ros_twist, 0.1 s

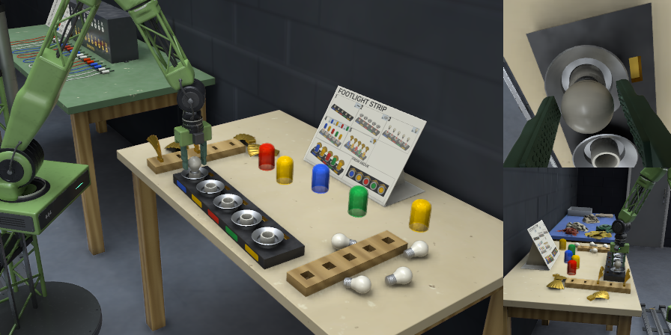R 602 157 79, 0 0 -100, 69 72 0, 55. Base. Camera 1202 -1546 959, -21 87 -44, 97 23 0

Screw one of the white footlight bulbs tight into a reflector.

twist: {linear: {x: 0.000, y: 0.000, z: 0.000}, angular: {x: 0.00, y: 0.00, z: 0.17}}
gripper: {position: 0.055}
cmd_vel: {linear: {x: 0.000, y: 0.000}, angular: {z: 0.00}}
